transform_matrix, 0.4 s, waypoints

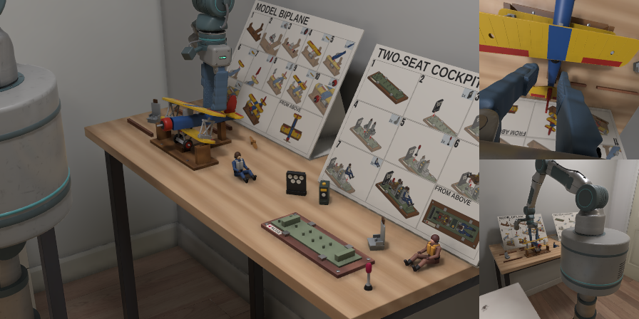R 593 -62 103, -8 3 -100, 39 92 -1, 36. Base. Camera -704 -1334 726, 68 62 -39, 66 -75 -4
matrix: -0.919 0.386 -0.085 0.593 0.385 0.923 0.027 -0.062 0.088 -0.008 -0.996 0.103; gripper: 0.036
base: 0.000 0.000 0.000

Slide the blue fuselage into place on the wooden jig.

matrix: -0.916 0.394 -0.078 0.589 0.393 0.919 0.025 -0.063 0.081 -0.008 -0.997 0.071
